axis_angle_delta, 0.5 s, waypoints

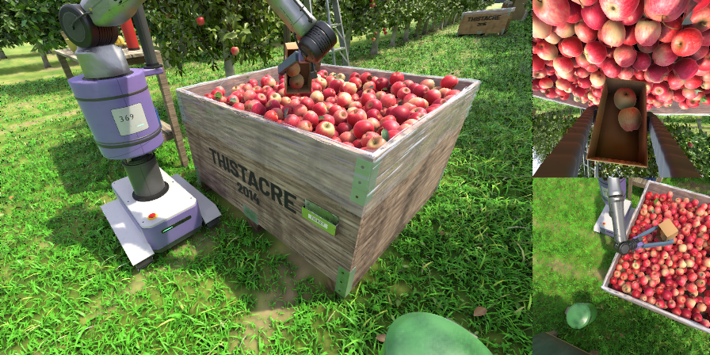R 497 679 826, -71 61 -34, -65 -76 0, 128. Camera 1315 -258 1048, -64 54 -55, 67 74 -5

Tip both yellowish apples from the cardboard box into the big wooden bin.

position: 0.2 0.0 -0.1; rotation: 0.65 0.76 0.01 13.4; gripper: 12.6
